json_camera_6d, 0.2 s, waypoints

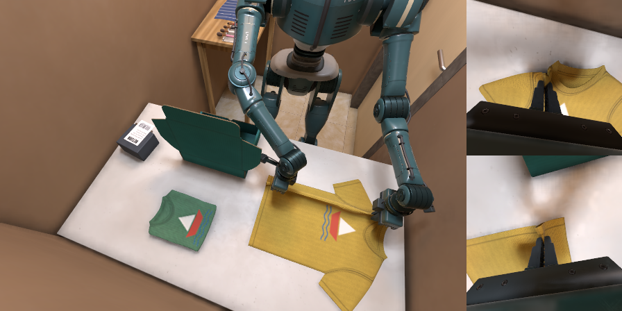R 160 111 838, -8 45 89, 33 -83 45, 4. L 493 211 768, 7 49 87, -35 83 -44, 5. Base. Camera 832, -4 -49 -87
{"right": {"position": [0.160, 0.111, 0.838], "rotation": [-0.939, -0.334, 0.083, 0.334, -0.829, 0.448], "gripper": 0.004}, "left": {"position": [0.493, 0.211, 0.768], "rotation": [0.934, 0.275, -0.228, -0.350, 0.828, -0.438], "gripper": 0.005}, "base": [0.000, 0.000, 0.000]}

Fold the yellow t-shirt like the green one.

{"right": {"position": [0.159, 0.101, 0.821], "rotation": [-0.937, -0.339, 0.083, 0.336, -0.812, 0.477], "gripper": 0.005}, "left": {"position": [0.493, 0.201, 0.750], "rotation": [0.934, 0.271, -0.233, -0.352, 0.811, -0.467], "gripper": 0.000}, "base": [0.000, 0.000, 0.000]}
